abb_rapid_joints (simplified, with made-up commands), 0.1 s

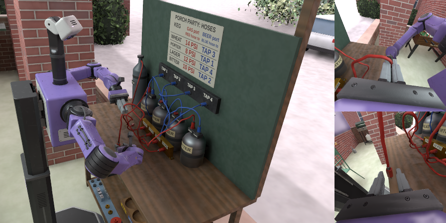R joints 80 95 60 135 142 43 -119, 292 -148 135, 4 94 -35, 100 -6 -3, 34. L joints 86 34 99 130 76 36 -2, 315 -142 344, -4 -92 -39, -100 4 0, 7. Torso joints 759. Base. Camera -166 -1292 984, 48 75 -45, 86 -50 8
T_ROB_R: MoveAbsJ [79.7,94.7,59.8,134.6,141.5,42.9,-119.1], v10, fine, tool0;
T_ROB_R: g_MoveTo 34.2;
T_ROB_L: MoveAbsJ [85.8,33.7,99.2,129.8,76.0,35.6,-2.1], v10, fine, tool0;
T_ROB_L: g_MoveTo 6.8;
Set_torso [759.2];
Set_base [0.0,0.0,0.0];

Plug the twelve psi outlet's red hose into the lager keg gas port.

T_ROB_R: MoveAbsJ [79.5,90.8,58.5,134.9,144.1,37.7,-118.7], v200, fine, tool0;
T_ROB_L: MoveAbsJ [85.9,33.7,99.2,129.8,75.9,35.5,-2.1], v10, fine, tool0;
T_ROB_L: g_MoveTo 0.0;
Set_base [0.1,0.0,0.0];
